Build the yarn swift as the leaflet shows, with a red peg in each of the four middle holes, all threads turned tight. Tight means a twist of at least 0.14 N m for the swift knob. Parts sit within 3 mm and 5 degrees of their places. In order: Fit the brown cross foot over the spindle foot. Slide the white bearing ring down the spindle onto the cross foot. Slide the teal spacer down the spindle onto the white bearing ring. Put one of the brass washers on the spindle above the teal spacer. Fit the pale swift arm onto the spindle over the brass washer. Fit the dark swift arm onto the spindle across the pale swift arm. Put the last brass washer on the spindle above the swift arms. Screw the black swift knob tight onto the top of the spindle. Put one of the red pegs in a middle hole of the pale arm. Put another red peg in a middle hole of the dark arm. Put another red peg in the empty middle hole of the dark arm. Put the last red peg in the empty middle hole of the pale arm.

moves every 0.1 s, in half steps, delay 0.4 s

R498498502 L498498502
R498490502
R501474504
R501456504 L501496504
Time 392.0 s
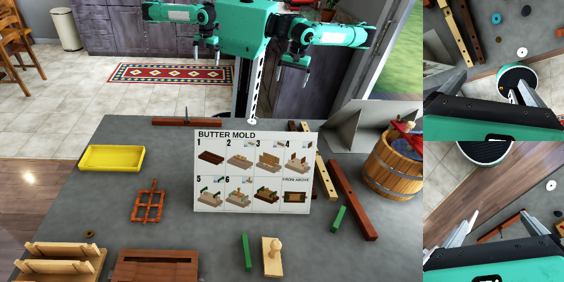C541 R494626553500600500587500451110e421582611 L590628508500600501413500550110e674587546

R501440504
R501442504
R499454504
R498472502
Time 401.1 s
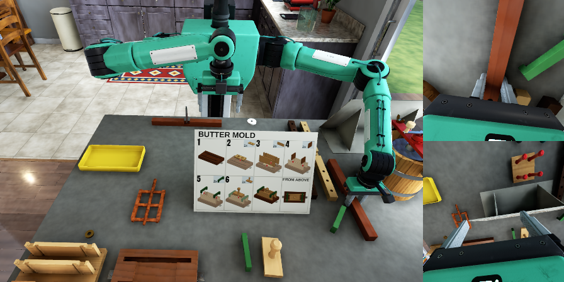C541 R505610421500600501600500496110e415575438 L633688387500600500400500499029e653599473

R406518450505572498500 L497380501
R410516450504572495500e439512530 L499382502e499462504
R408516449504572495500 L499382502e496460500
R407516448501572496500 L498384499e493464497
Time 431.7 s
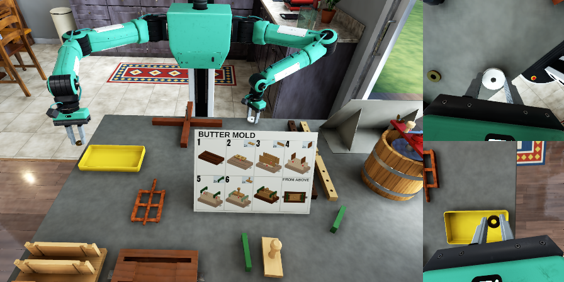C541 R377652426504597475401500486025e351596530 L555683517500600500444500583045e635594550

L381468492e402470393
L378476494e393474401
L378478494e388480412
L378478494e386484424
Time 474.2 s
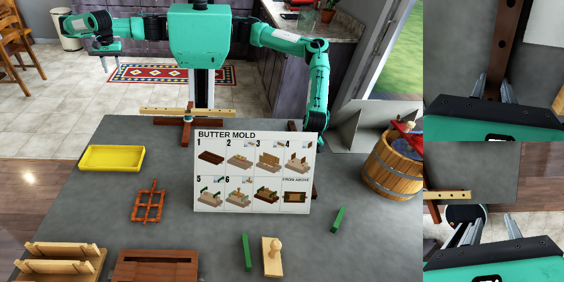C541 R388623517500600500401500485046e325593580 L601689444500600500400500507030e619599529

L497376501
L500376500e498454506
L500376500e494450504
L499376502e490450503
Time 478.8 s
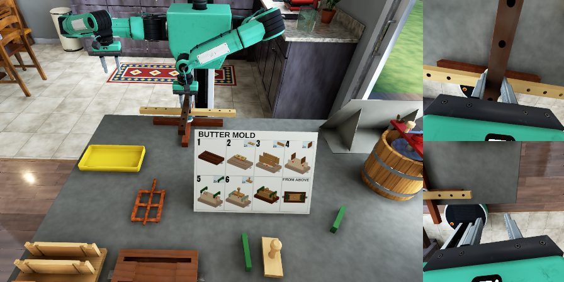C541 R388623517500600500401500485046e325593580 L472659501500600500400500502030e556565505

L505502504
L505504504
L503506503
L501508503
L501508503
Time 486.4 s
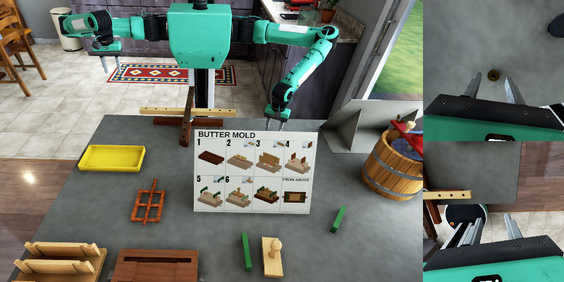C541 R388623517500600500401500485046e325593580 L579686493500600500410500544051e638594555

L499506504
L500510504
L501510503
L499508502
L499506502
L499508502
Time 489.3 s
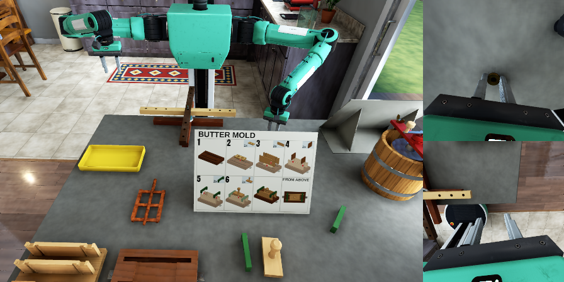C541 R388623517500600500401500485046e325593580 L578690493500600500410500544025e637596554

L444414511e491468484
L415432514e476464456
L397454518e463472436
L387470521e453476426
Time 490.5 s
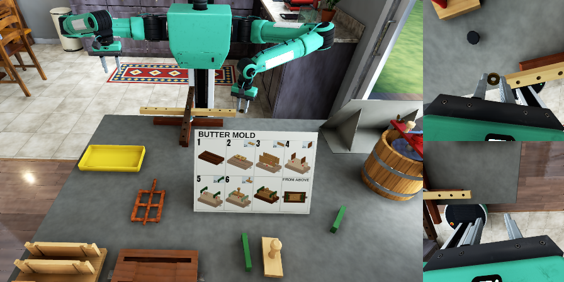C541 R388623517500600500401500485046e325593580 L531661501501600500410501544025e614581526

L384484522e391488449
L386486522501500503500e390494457
L393492523e393498467
L405502519e401504474
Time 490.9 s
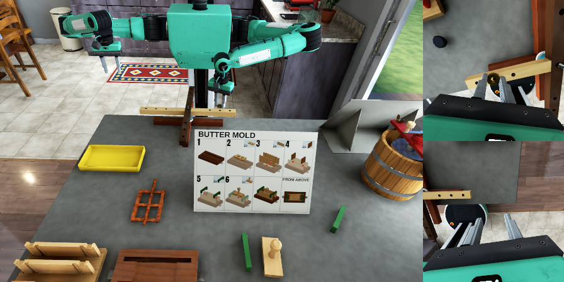C541 R388623517500600500401500485046e325593580 L505658505501600500410501544025e591578511

L430514514
L460522508
L487516506
hold
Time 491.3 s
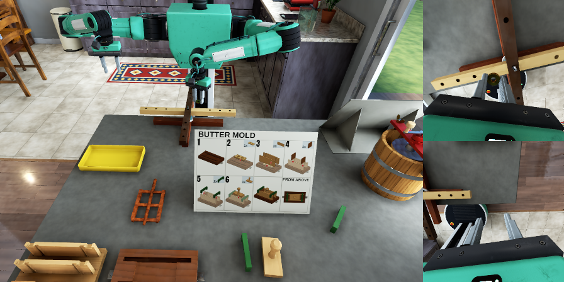C541 R388624517500600500401500485046e325593580 L480656510501600500410500544025e567577503

L502498501
hold
hold
L504502500
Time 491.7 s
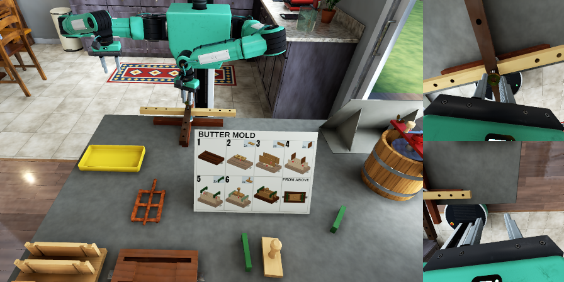C541 R388623517500600500401500485046e325593580 L472660511500600500410500544025e561579501

L507504498
L506506500
L504508501
L501510503
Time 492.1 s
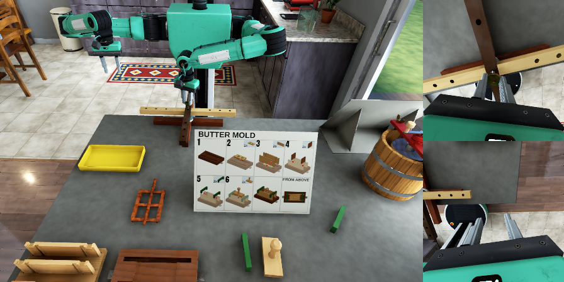C541 R388623517500600500401500485046e325593580 L472660511500600500410500544025e561579501

L501510503
L504508501
L504508501
L501510503
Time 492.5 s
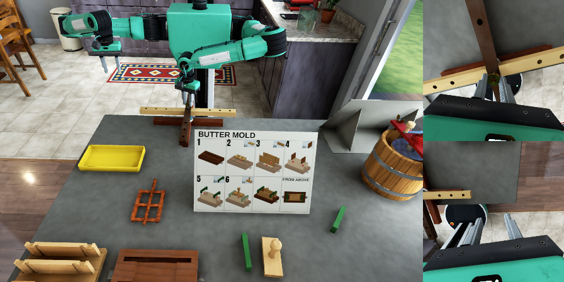C541 R388623517500600500401500485046e325593580 L473662511500600500410500544025e561580501

L501510503
L501508503
L501508503
L502508501
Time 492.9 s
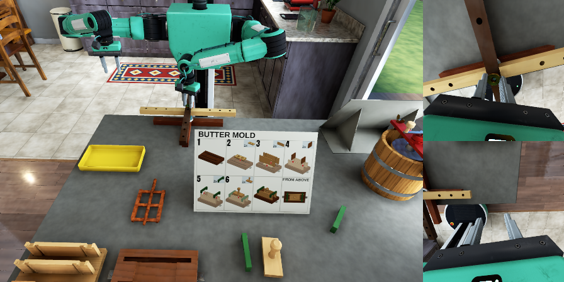C541 R388623517500600500401500485046e325593580 L473664511500600500410500544025e561582501

L504510501
L503510503
L503508503
L503506503
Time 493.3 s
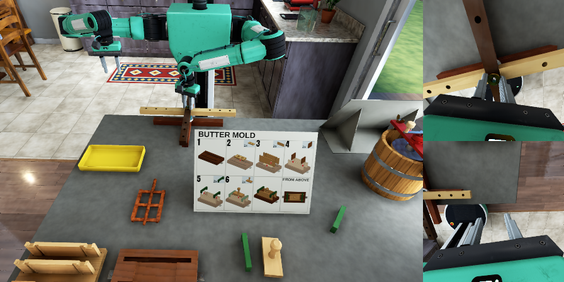C541 R388623517500600500401500485046e325593580 L472666511500600500410500544025e561583501

hold
L502498501500500500500
hold
L503498503
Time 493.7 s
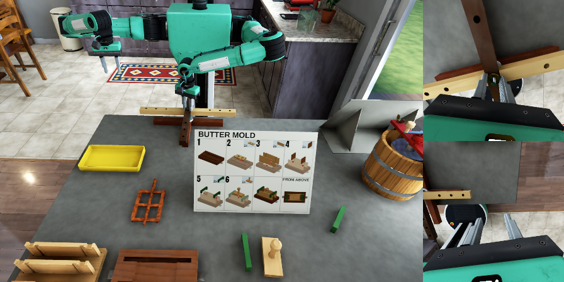C541 R388623517500600500401500485046e325593580 L472668511500600500410500544025e560584500

L503498503
hold
hold
L503498503500500500521
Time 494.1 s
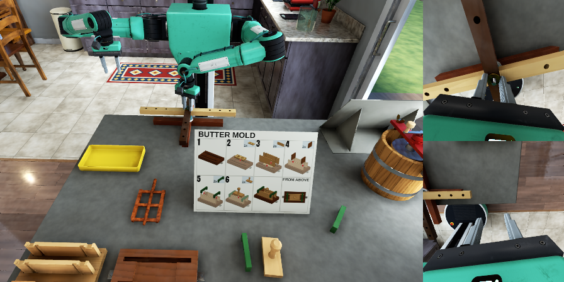C541 R388623517500600500401500485046e325593580 L473668511500600500410500544025e560584500

hold
hold
hold
hold
L502484501
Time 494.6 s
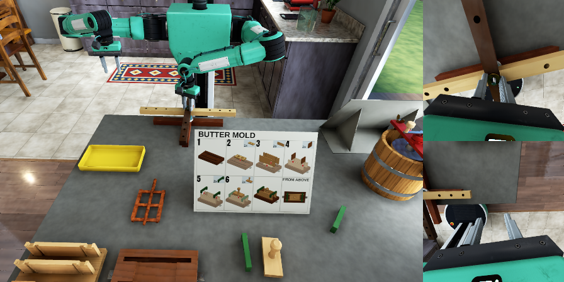C541 R388623517500600500401500485046e325593580 L473668511500600500410500544044e560584500

L506462500
L535456488
L572462468
L601482455e599494526
L614500450500500500514e605500532
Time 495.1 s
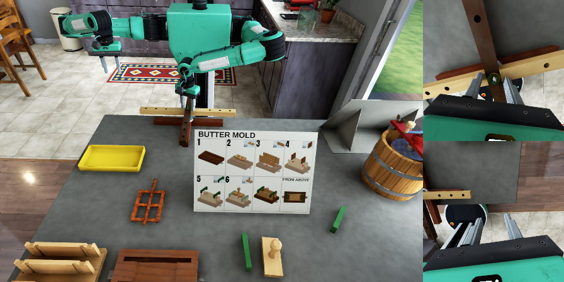C541 R388623517500600500401500485046e325593580 L473665511500600500410500544046e562582501

L616512449e601508537
L616516449e597516542
L615518448e592520544
L614518450e581516546
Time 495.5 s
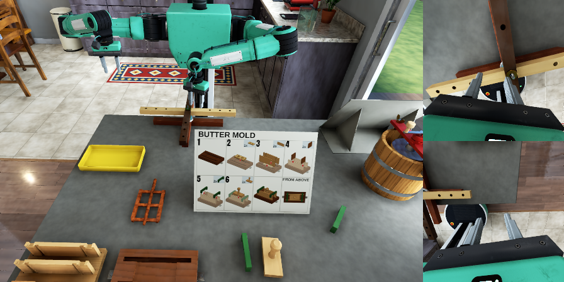C541 R388623517500600500401500485046e325593580 L489659503500600500410500544048e582580507

L616520450
L614522450499500497500
L605534455
L596550458e538526530
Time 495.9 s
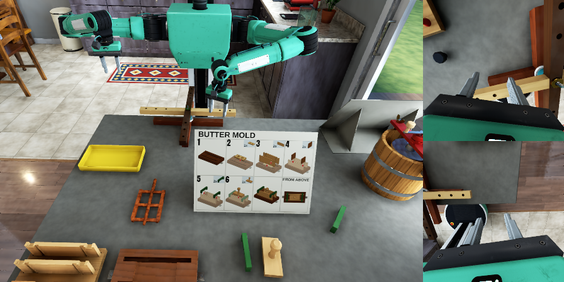C541 R388623517500600500401500486046e325593580 L515663491499600500410499544060e604583517

L567554470e523526518
L533548487e504520501
L511532498e499512497
hold
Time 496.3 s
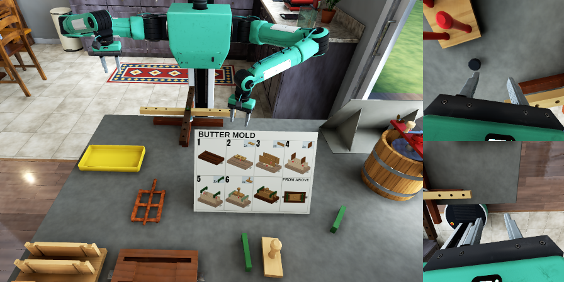C541 R388623517500600500401500485046e325593580 L539670481500600500410500544060e616589527

hold
L499498502
hold
L500506500
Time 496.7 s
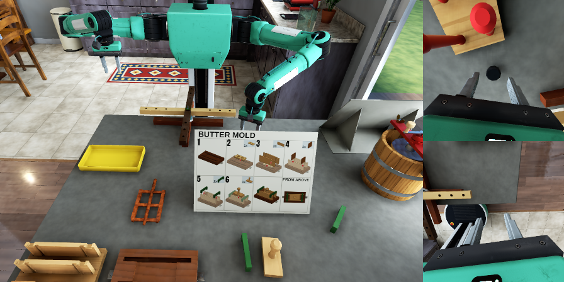C541 R388623517500600500401500485046e325593580 L546679477500600500410500544060e618592527

L500514500500498500500
L499524502
L499532502
L500530500
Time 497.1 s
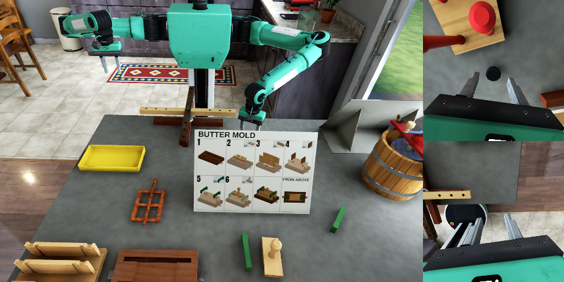C541 R388623517500600500401500485046e325593580 L546680477500600500410500544060e617592527

L502524501500500500460
L501514503500500500460
L501504503500500500460
L501500503500500500490
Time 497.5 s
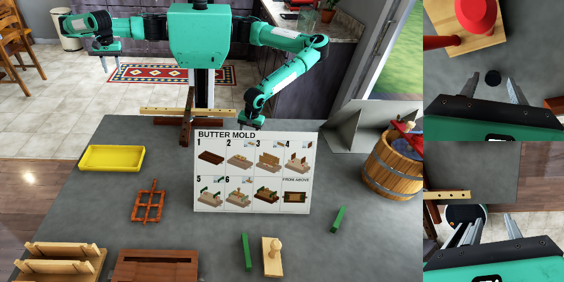C541 R388623517500600500401500485046e325593580 L546686477500600500410500543060e616595526

L501500503500500500490
L499500502500500500490
hold
hold
hold
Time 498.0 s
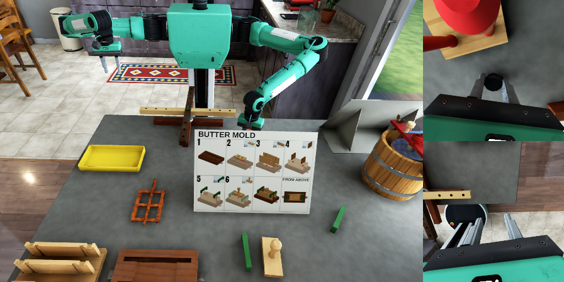C541 R388623517500600500401500485046e325593580 L545688477500600500410500543034e616596525

hold
L501480503
L499456502
L492426505e502464505
L479408511e500452504
L452412524500500500500
L425428538
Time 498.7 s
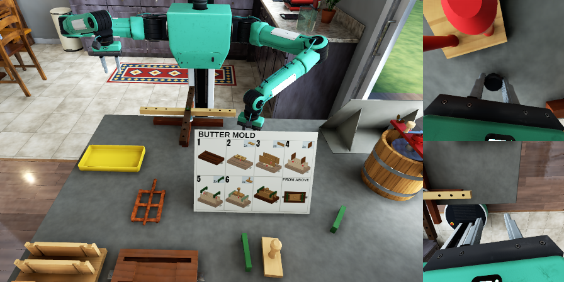C541 R388623517500600500401500485046e325593580 L545683477500600500410500543034e617595526

L407448546
L398464548e438476455
L394474551e431478452
L394476553499500502500e424480453
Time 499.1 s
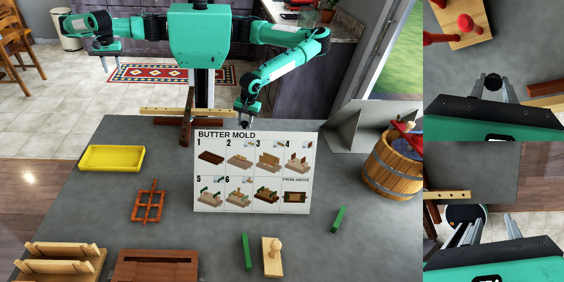C541 R388623517500600500401500486046e325593580 L535665482500600500410500543034e614585525

L396478552e422484457
L394476551e415484459
L394476551501500503500e407484462
L396480552e403486467
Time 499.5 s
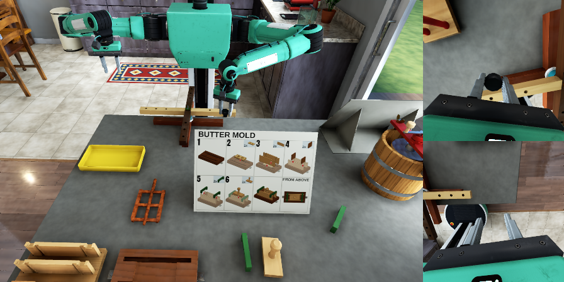C541 R388623517500600500401500485046e325593580 L512659493501600500410501543034e599580515

L401488552e402492471
L409498546e406500477
L436512533e429510483
L464522520e457514490
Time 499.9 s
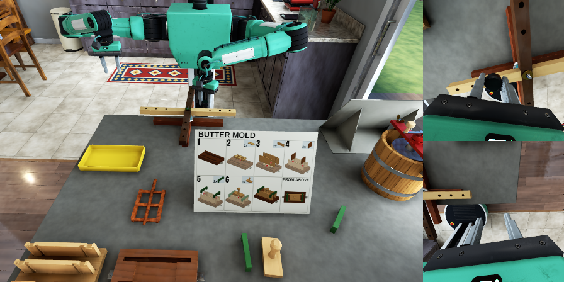C541 R388623517500600500401500485046e325593580 L488654504500600500410500543034e578576506

L488514508
hold
hold
L501498503
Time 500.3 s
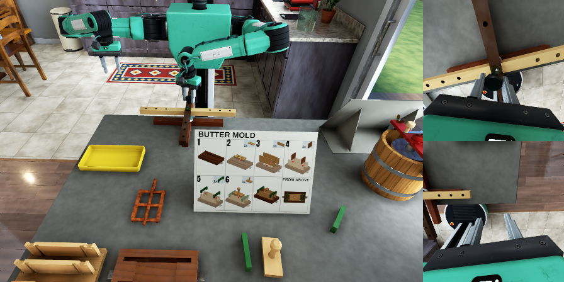C541 R388623517500600500401500485046e325593580 L473657511501600500410501543034e562577502

hold
hold
L504500501
L506500502
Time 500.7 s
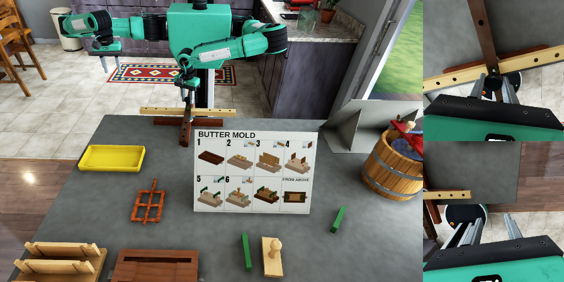C541 R388623517500600500401500485046e325593580 L473657511500600500410500543034e562577502

hold
hold
hold
hold
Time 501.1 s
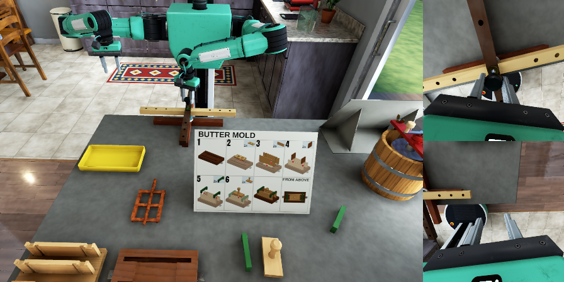C541 R388623517500600500401500486046e325593580 L473657511500600500410500543034e562577502

L500502500
L500506500
L502508501
L501508503
L501508503
L501508503
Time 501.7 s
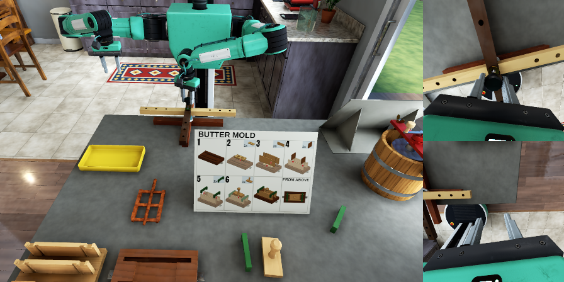C541 R388623517500600500401500485046e325593580 L473658511500600500410500543034e561578502

L502508501
L502498501
hold
hold
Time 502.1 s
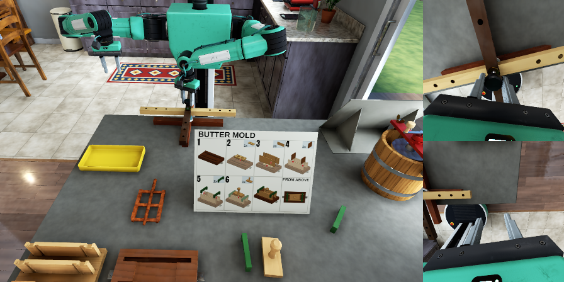C541 R388623517500600500401500485046e325593580 L473660511500600500410500543034e561579501

hold
hold
hold
L501500503
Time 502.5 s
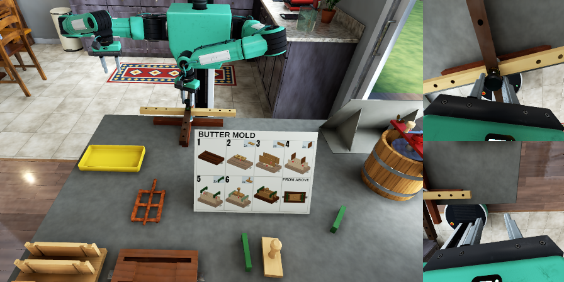C541 R388623517500600500401500485046e325593580 L473660511500600500410500543034e561579501

L501502503
L501504503
L501506503
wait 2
L502504501
hold
L499504502
L500504504
hold
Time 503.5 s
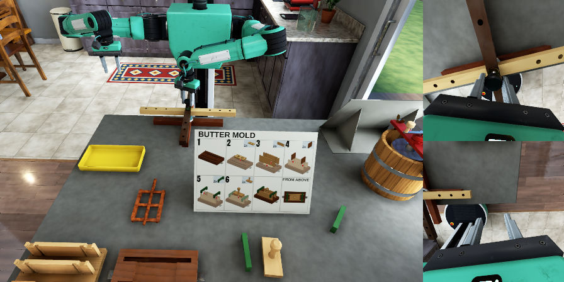C541 R388623517500600500401500485046e325593580 L473660511500600500410500543034e561579501

L505504504
hold
hold
L506504502
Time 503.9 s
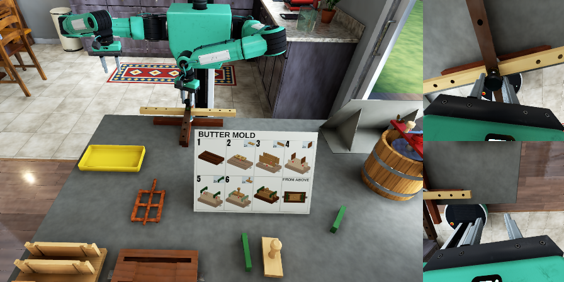C541 R388623517500600500401500485046e325593580 L472660511500600499410500543034e561579501

L506506500
L504504500
L503504499
hold
L501506498
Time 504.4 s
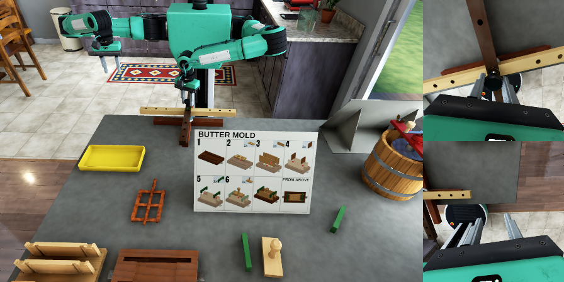C541 R388623517500600500401500485046e325593580 L473660511500600499410500543034e562579501

L498506499
L497504501
hold
L504498501
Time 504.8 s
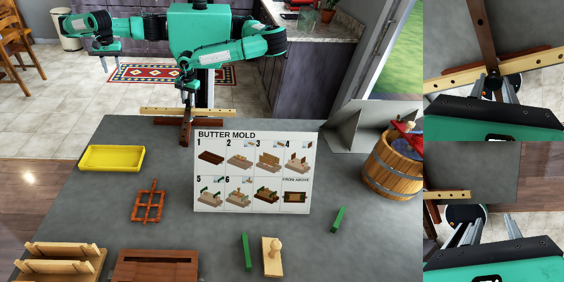C541 R388623517500600500401500485046e325593580 L473660511500600500410500543034e561579501

L504502501
L503504503
L501504503
L502504501
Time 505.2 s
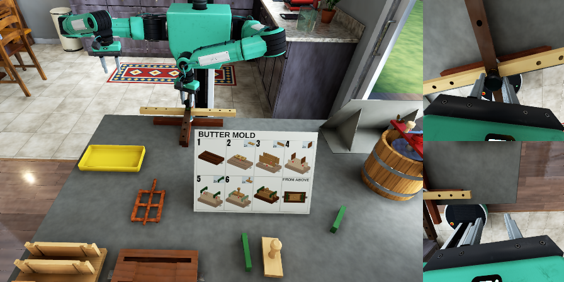C541 R388623517500600500401500485046e325593580 L472661510500600500410500543034e561580501

L502506501
L503506503
L503504503
L503506503
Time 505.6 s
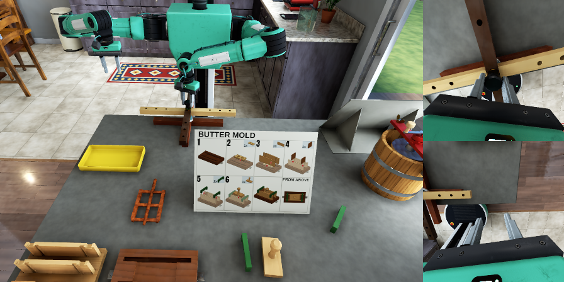C541 R388623517500600500401500485046e325593580 L472662510500600500410500543034e561581501

L501508503500502500500
hold
L504506501500500500500
hold
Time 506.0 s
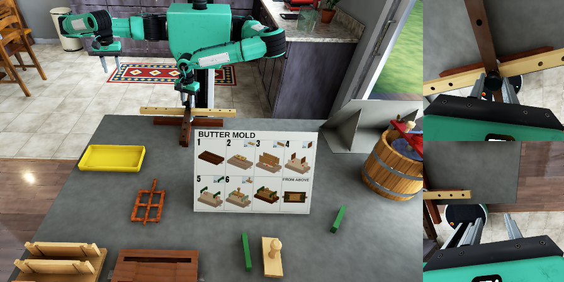C541 R388623517500600500401500485046e325593580 L472662510500600500410500543034e561581501

L504506501501500498500
hold
L502498501500500500500
hold
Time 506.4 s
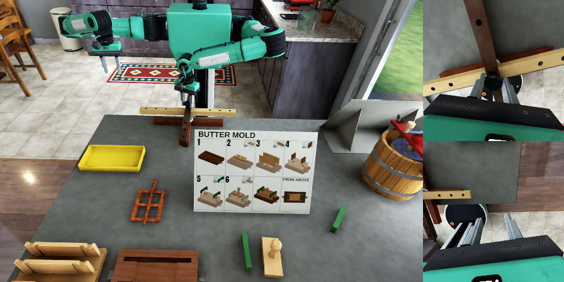C541 R388623517500600500401500485046e325593580 L472662510500600500410501544034e561581501

hold
hold
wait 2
L502500501499498502500
L502502501
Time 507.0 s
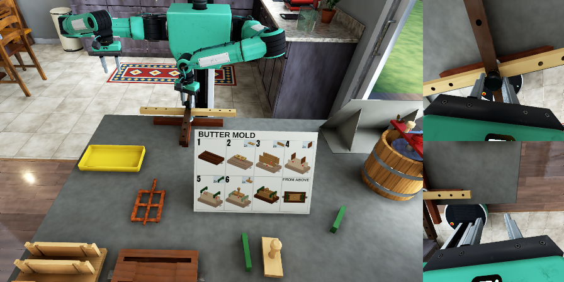C541 R388623517500600500401500485046e325593580 L472662510501600500410501544034e561581501

L501506503
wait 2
L502506501499542502500
L502506501499586502500
L502506501497598501500e501514498
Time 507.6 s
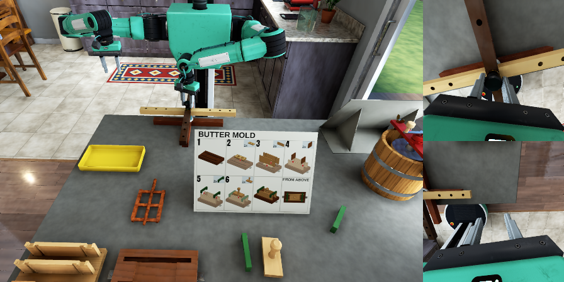C541 R388623517500600500401500485046e325593580 L472662510500600500410500543034e561581501

L502506501497600501500
L502506501497600501500e503508499
L502506501497596501500
L502506501498572499500
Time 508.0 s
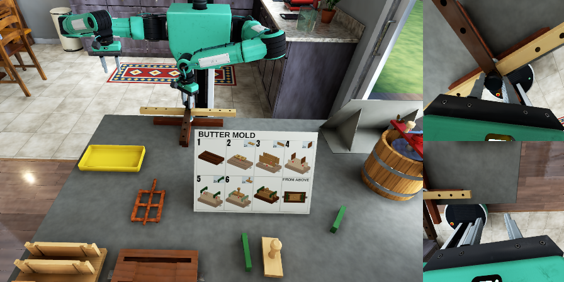C541 R388623517500600500401500485046e325593580 L472662510500600500442500582034e561583501

L502506501498546499500
L503506499497536501500
L503506499497534501500
L503506499497534501500
